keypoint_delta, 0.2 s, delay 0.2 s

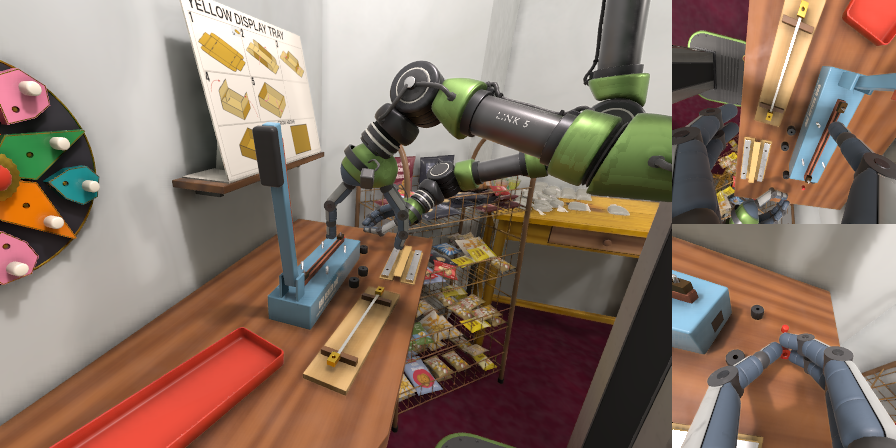R 99 325 858, -81 50 30, 14 -34 93, 1, tips 0 -10 145, 12 4 145, -12 11 148. L 55 215 526, 0 100 0, -98 0 22, 101, tips 0 59 146, 12 -58 147, -12 -58 147. Base. Camera 382, 1 35 94, 100 -2 0

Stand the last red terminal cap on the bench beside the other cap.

R512541511493485509492486500t500505498i500500500m500490496 L500500500504500500495500502t500500500i500500500m500500500 B500500500
